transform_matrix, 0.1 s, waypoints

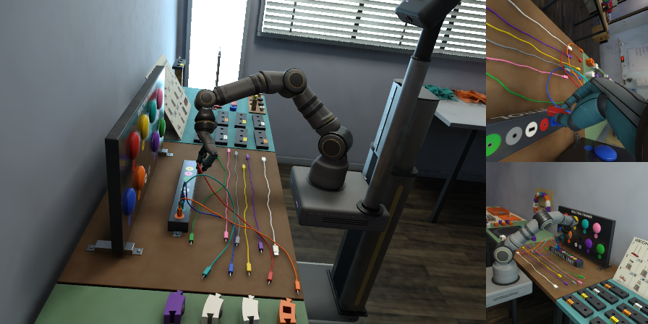R 522 152 125, 37 19 -91, -63 77 -9, 2, tips 14 29 104, 13 48 106, 6 38 53. Base. Camera 473 1201 734, -7 -88 -48, -99 2 12
matrix: -0.687 -0.627 0.366 0.522 -0.603 0.774 0.195 0.152 -0.405 -0.087 -0.910 0.125; gripper: 0.002; thumb: 0.014 0.029 0.104; index: 0.013 0.048 0.106; middle: 0.006 0.038 0.053
base: 0.000 0.000 0.000

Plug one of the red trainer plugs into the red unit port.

matrix: -0.689 -0.541 0.482 0.551 -0.445 0.841 0.307 0.180 -0.571 -0.002 -0.821 0.115; gripper: 0.000; thumb: 0.015 0.039 0.101; index: 0.015 0.038 0.102; middle: 0.006 0.038 0.054
base: 0.001 0.000 0.001
